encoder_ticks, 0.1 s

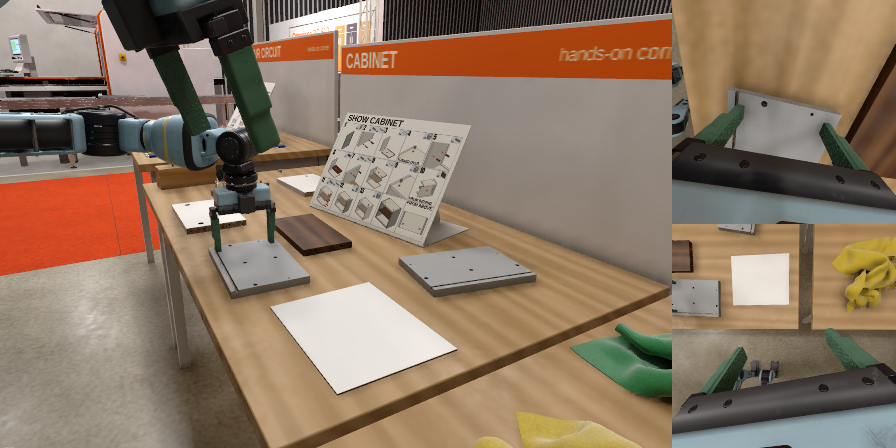R joints 152 61 -78 111 104 -103 41, 472 -299 1094, 33 7 -94, 21 -98 0, 110. L joints 119 29 -89 74 86 -88 133, 622 193 788, 0 1 -100, 100 -5 0, 106. Torso joints 305. Base. Camera 376 -675 1139, 45 83 -33, 88 -48 1
3778,2738,1160,3308,3232,870,2518,110,3398,2381,1034,2895,3024,1051,3558,106,305,0,0,2048

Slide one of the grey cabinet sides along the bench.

3776,2735,1159,3304,3230,871,2516,110,3386,2377,1032,2888,3018,1061,3554,106,304,0,0,2048
